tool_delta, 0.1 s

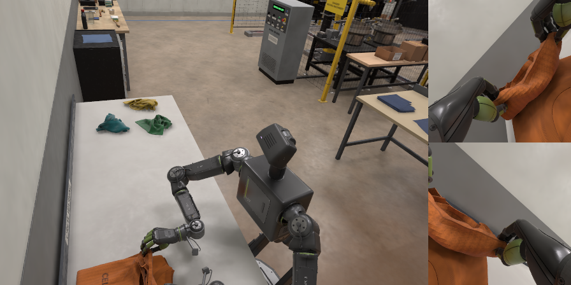R -191 1069 704, -68 70 -22, -66 -72 -21, 0, tips 15 43 122, 21 57 125, 4 58 125, -12 52 122, -27 54 109. L -119 1070 499, -69 70 -21, 72 68 -9, 1, tips 21 -41 123, 22 -59 126, 4 -55 125, -13 -50 122, -28 -52 109. Base. Camera 2001, 5 58 81, 100 -8 0

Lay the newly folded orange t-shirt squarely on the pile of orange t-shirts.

R500475502502500500500t502515493i499488495m501495497r500500500l500500500 L507524502499500500499t497480491i499516494m501505498r500500500l500500500
